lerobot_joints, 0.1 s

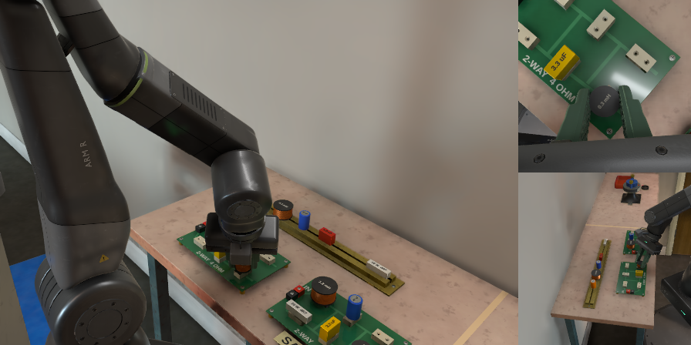R joints 44 5 126 35 38 -79, 265 -162 42, 43 7 -90, 17 -98 0, 27. Torso joints 330. Camera -365 -304 563, 86 16 -47, 21 -98 4
{"j1.pos": 43.8, "j2.pos": 4.6, "j3.pos": 125.9, "j4.pos": 34.6, "j5.pos": 38.5, "j6.pos": -79.2, "grip.pos": 24, "t1.pos": 329.8}

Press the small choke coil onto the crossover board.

{"j1.pos": 43.8, "j2.pos": 6.9, "j3.pos": 126.3, "j4.pos": 36.5, "j5.pos": 36.4, "j6.pos": -81.6, "grip.pos": 0, "t1.pos": 329.7}
